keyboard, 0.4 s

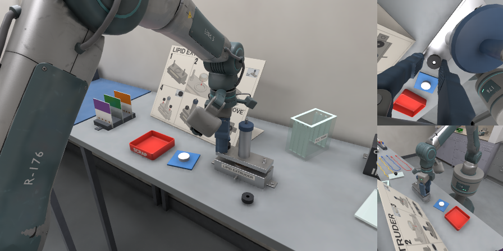R 77 398 605, 1 100 0, -24 0 -97, 37. Camera 473, -2 47 88, 100 4 0

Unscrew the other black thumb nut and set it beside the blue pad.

> a5 r1 w14 e50
